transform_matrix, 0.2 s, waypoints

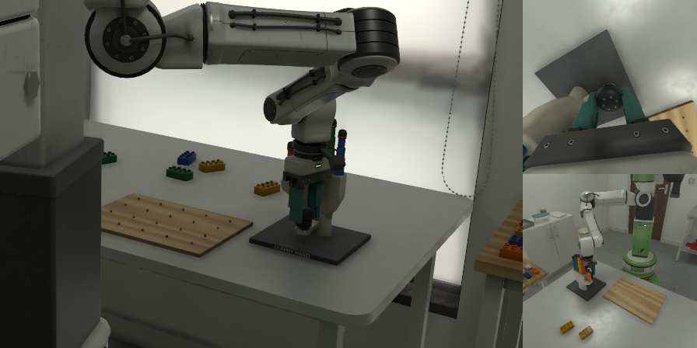R 756 -250 77, 0 0 -100, -80 59 0, 42. Base. Camera -857 -366 651, 95 12 -29, 15 -99 6
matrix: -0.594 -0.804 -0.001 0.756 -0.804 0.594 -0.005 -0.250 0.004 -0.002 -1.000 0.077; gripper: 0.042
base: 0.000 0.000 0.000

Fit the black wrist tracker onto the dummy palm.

matrix: -0.917 -0.399 -0.004 0.757 -0.399 0.917 -0.003 -0.250 0.005 -0.002 -1.000 0.074; gripper: 0.032
